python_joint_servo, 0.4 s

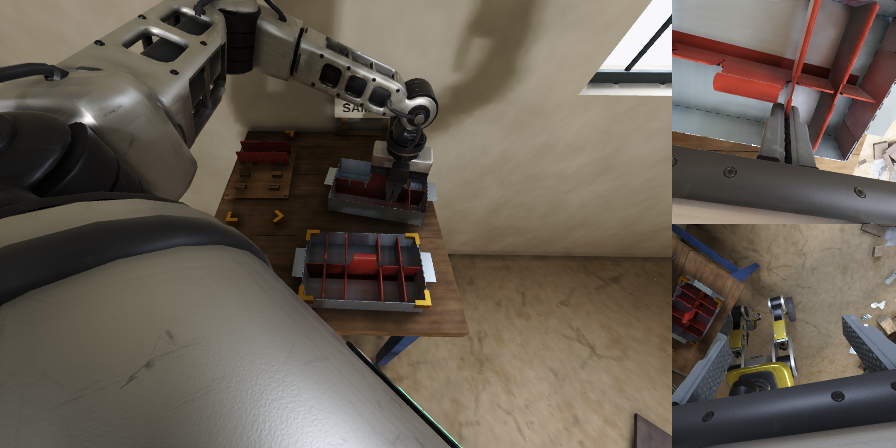R joints 155 42 -115 95 -42 108 -129, 338 -208 459, 0 0 -100, 0 -100 0, 110. L joints 94 43 -114 94 -89 69 -100, 468 217 48, 0 0 -100, 50 -87 0, 3. Torso joints 380. Base. Head 42 54. Camera 94 49 464, 44 40 -81, 67 -74 0
right.servo_j([2.704, 0.729, -1.999, 1.655, -0.733, 1.890, -2.259])
right.gripper.move(0.110)
left.servo_j([1.633, 0.747, -1.982, 1.638, -1.545, 1.200, -1.742])
left.gripper.move(0.003)
torso.move(0.380)
base.move(0.000, 0.000, 0.000)
head.move(0.738, 0.938)

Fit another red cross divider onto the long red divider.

left.servo_j([1.607, 0.739, -1.988, 1.627, -1.563, 1.177, -1.738])
left.gripper.move(0.000)
